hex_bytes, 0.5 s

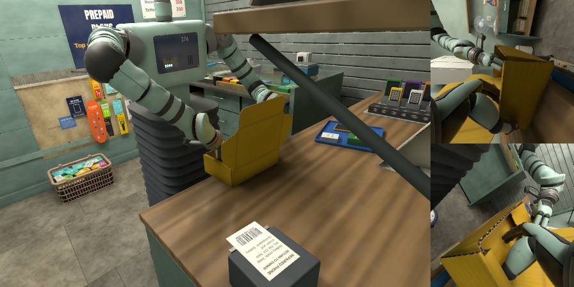R 26 438 737, 20 97 -17, 71 -2 70, 71, tips 9 -3 104, 14 81 105, 3 80 105. L 154 400 789, 28 75 -60, 76 21 62, 43, tips 13 -11 104, 18 -66 105, 3 -66 105. Base. Camera 1311, -3 43 90, 100 6 0

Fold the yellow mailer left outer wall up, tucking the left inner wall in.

8008008008008008004D68008008008008008008008008008CF88890661BB1C9439A57FF7987F37F88287F37FF82A7F4800800800
